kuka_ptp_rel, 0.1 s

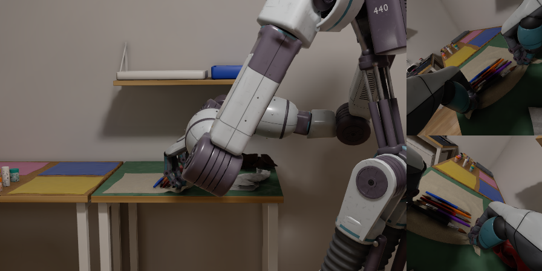R joints 38 22 -40 96 23 -64 13, 690 -35 786, 3 -1 -100, 89 46 2, 0, tips 20 51 153, 31 61 155, 6 59 154. L joints 27 28 -43 114 -6 -91 72, 570 121 785, 3 -1 -100, -89 -45 -2, 0, tips 20 -52 153, 29 -64 155, 6 -60 153. Torso joints 540. Base. Camera -784 1398 1202, 69 -71 -14, -72 -70 -1

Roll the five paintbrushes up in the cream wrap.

R: PTP_REL {A1 0.00, A2 -0.02, A3 -0.04, A4 0.43, A5 -0.64, A6 -0.11, A7 0.18}
L: PTP_REL {A1 -0.05, A2 0.13, A3 0.22, A4 0.39, A5 0.03, A6 0.08, A7 0.04}
